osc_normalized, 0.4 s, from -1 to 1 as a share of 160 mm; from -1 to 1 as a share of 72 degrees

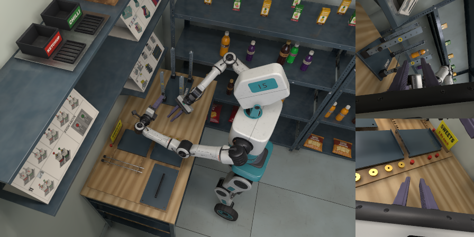R 564 54 101, 44 56 -70, 88 -41 22, 26. L 637 42 257, 0 -100 -5, -25 -5 97, 34. Base. Camera 10 977 1727, 26 -48 -83, -88 -47 -1

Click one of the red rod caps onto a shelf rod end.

[0.134, 0.342, -0.222, 0.207, 0.025, -0.063, 0.59, 0.003, -0.004, 0.006, 0.000, 0.000, 0.000, 0.47, 0.000, 0.000, 0.000]
